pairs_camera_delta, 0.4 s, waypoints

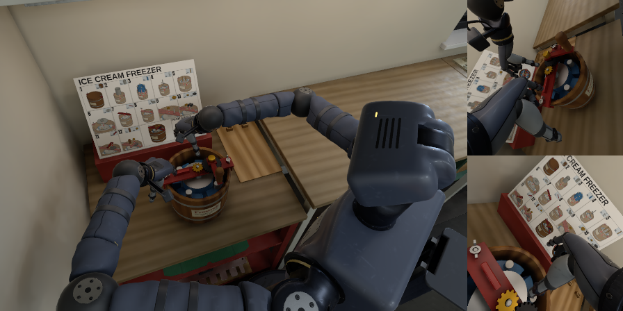R -165 -42 1061, -7 61 79, -72 -58 39, 69, tips 15 -11 123, 15 104 124, 6 44 74, -10 40 66, -21 39 60. L -217 93 937, -16 56 82, -50 66 -55, 69, tips 15 10 123, 15 -104 124, 6 -44 74, -9 -40 66, -21 -39 60. Base. Camera 1063, 6 -62 -78

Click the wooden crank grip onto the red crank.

R: position x=-10 y=-18 z=+55 rotation rx=-0.6 ry=-0.1 rz=+1.0 grip=-1 thumb thumb_x=+0 thumb_y=+0 thumb_z=+1 index index_x=+0 index_y=+0 index_z=+0 middle middle_x=+0 middle_y=+0 middle_z=+0 ring ring_x=+0 ring_y=+0 ring_z=-1 little little_x=+0 little_y=+0 little_z=+0 | L: position x=+44 y=+9 z=+13 rotation rx=-8.0 ry=+1.6 rz=+14.2 grip=+1 thumb thumb_x=+0 thumb_y=+0 thumb_z=+0 index index_x=+0 index_y=+0 index_z=+0 middle middle_x=+0 middle_y=+0 middle_z=+1 ring ring_x=+0 ring_y=+0 ring_z=+0 little little_x=+0 little_y=+0 little_z=+0 | base forward=+0 left=+0 turn_left=+0.0
